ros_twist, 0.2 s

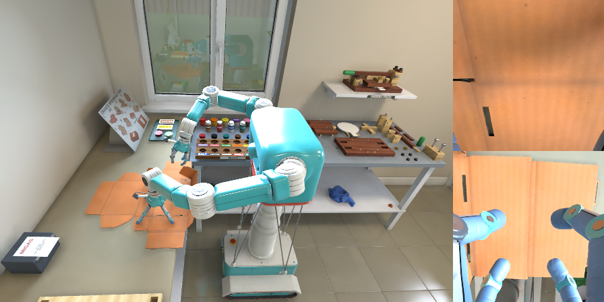R 508 -142 73, 30 5 -95, -65 -73 -24, 55, tips 0 -34 123, 34 0 123, 0 34 123, -34 0 123. L 567 145 -12, -1 0 -100, 71 -71 0, 126, tips 0 105 99, 105 0 98, 0 -105 99, -105 0 100. Base. Camera 331 896 877, -7 -81 -58, -100 4 5

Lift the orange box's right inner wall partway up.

right_twist: {linear: {x: -0.050, y: -0.112, z: 0.006}, angular: {x: 0.53, y: -0.09, z: 0.77}}
right_gripper: {position: 0.055}
right_thumb: {thumb_x: 0.000, thumb_y: 0.000, thumb_z: 0.000}
right_index: {index_x: 0.000, index_y: 0.000, index_z: 0.000}
right_middle: {middle_x: 0.000, middle_y: 0.000, middle_z: 0.000}
right_ring: {ring_x: 0.000, ring_y: 0.000, ring_z: 0.000}
left_twist: {linear: {x: 0.000, y: 0.000, z: 0.000}, angular: {x: 0.00, y: 0.00, z: 0.00}}
left_gripper: {position: 0.126}
left_thumb: {thumb_x: 0.000, thumb_y: 0.000, thumb_z: 0.000}
left_index: {index_x: 0.000, index_y: 0.000, index_z: 0.000}
left_middle: {middle_x: 0.000, middle_y: 0.000, middle_z: 0.000}
left_ring: {ring_x: 0.000, ring_y: 0.000, ring_z: 0.000}
cmd_vel: {linear: {x: 0.000, y: 0.000}, angular: {z: 0.00}}
